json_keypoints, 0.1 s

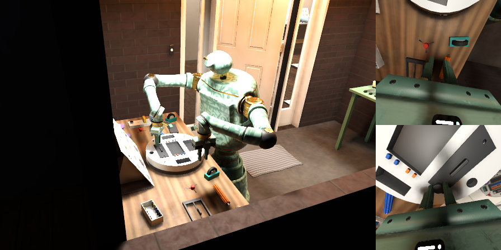R 485 -115 92, 0 0 -100, 76 65 0, 24. L 442 252 179, 0 0 -100, -97 25 0, 24. Base. Camera 1227 1141 1022, -53 -69 -49, -80 60 3
{"right": {"points": [485.3, -114.6, 211.8, 468.9, -128.9, 91.8, 501.8, -100.4, 91.8]}, "left": {"points": [442.1, 251.9, 298.9, 420.8, 257.9, 179.0, 463.2, 246.8, 178.9]}, "base": [0.0, 0.0, 0.000]}

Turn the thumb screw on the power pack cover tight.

{"right": {"points": [486.0, -114.3, 212.6, 468.7, -119.0, 92.6, 503.2, -109.9, 92.6]}}
